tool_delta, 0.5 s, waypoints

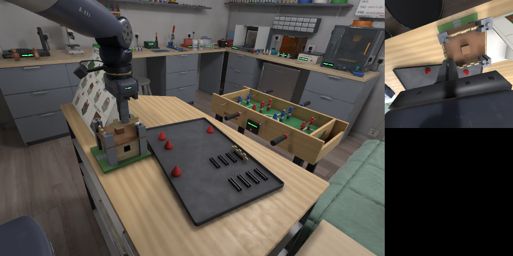R -180 271 510, 0 100 0, -63 0 78, 3. Base. Camera 429, 3 50 87, 100 -6 0

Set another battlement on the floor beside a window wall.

R500500509500500500497 B500500500
